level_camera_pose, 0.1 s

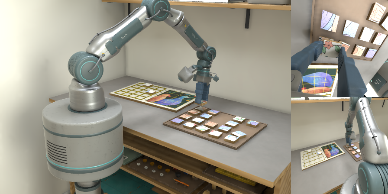R 274 577 1596, -13 98 -17, -65 -21 -73, 46. Base. Camera 652, 0 33 94, 100 0 0
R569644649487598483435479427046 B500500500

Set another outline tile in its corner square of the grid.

R561644664487598484436479426039
